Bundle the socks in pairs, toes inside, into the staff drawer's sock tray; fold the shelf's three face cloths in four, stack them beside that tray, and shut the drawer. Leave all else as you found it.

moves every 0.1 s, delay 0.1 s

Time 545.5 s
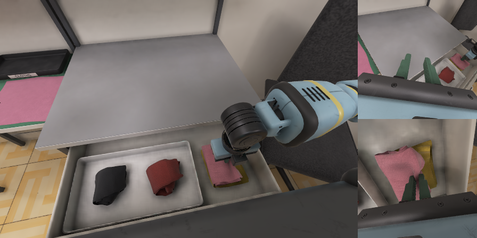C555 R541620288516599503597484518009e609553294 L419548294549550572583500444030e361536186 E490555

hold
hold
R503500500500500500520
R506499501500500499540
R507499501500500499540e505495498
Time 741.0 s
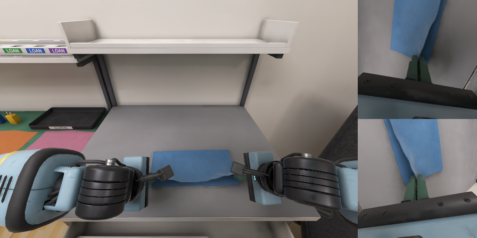C536 R544604315479578559498440580010e629563260 L481604313517579559503560420011e394560279 E500536

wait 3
L500500500
hold
hold
R502497496499500500500 L499498496
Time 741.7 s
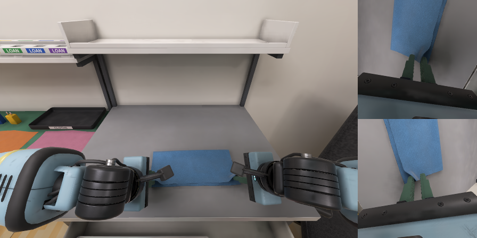C536 R544604315479578559498440580015e630562260 L481604313517579559503560420015e394559279 E500536

R504495492498500500500 L497495493499500500500
R506491490497500500500 L494491490498500500500
R508489490496500500500 L492489489497500501500
R513486491495502501500 L489488489496500501500
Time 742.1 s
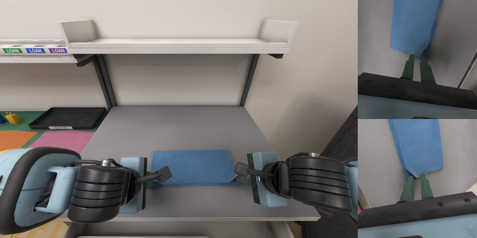C536 R545602312479580556498442581015e631560259 L480602310517579558503559419015e393557278 E500536

R517486492494503502500 L485487490496500501500
R517486494493503502500 L483486491496500501500
R514486496493504502500 L482485493496499500500
R509488499493506502500 L482486495496499500500
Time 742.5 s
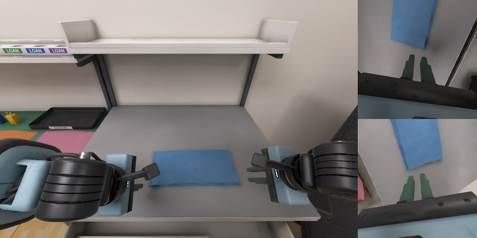C536 R552596309479584550502449586015e635556253 L474596306516583554502554416015e388553275 E500536

R505491500494508502500 L481486497496499500500
R503492501494509503500 L481486497496499500500
R503491501494510503500 L481485497497499499500
R502492502494510503500 L482485497497499499500
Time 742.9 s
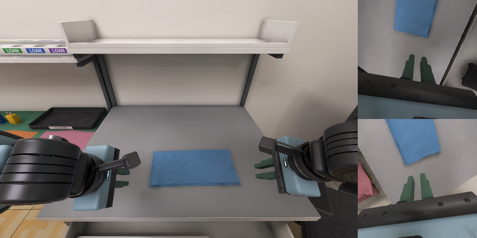C536 R555592308481588544513458590015e636553253 L466590304516586549504549413015e380549269 E500536

R501493503495509503500 L481486497497498500500
R501494503495509502500 L481486497497498500500
R501494503494510502500 L481486497497499500500
R501495503494510503500 L481486497497499499500
